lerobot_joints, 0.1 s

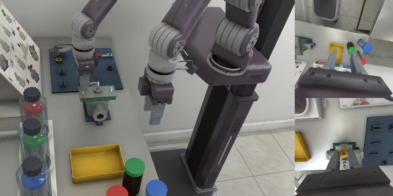R joints -30 54 16 64 1 47 -158, 504 69 978, 0 1 -100, 13 -99 -1, 28. L joints 31 19 5 117 0 39 -29, 357 367 1112, -1 0 -100, -2 100 0, 43. Torso joints 822. Base. Camera 607 945 1698, -28 -71 -65, -96 25 14
{"right_j1.pos": -30.0, "right_j2.pos": 53.9, "right_j3.pos": 15.5, "right_j4.pos": 63.5, "right_j5.pos": 0.5, "right_j6.pos": 46.8, "right_j7.pos": -158.0, "right_grip.pos": 30, "left_j1.pos": 30.8, "left_j2.pos": 19.0, "left_j3.pos": 5.1, "left_j4.pos": 117.3, "left_j5.pos": -0.5, "left_j6.pos": 38.7, "left_j7.pos": -29.5, "left_grip.pos": 46, "t1.pos": 821.7, "forward.pos": 0.0, "left.pos": 0.0, "turn_left.pos": 0.0}

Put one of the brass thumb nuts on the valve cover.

{"right_j1.pos": -30.0, "right_j2.pos": 53.9, "right_j3.pos": 15.5, "right_j4.pos": 63.5, "right_j5.pos": 0.5, "right_j6.pos": 46.8, "right_j7.pos": -158.0, "right_grip.pos": 1, "left_j1.pos": 30.8, "left_j2.pos": 19.0, "left_j3.pos": 5.1, "left_j4.pos": 117.3, "left_j5.pos": -0.5, "left_j6.pos": 38.7, "left_j7.pos": -29.5, "left_grip.pos": 46, "t1.pos": 821.7, "forward.pos": -0.1, "left.pos": 0.0, "turn_left.pos": 0.0}
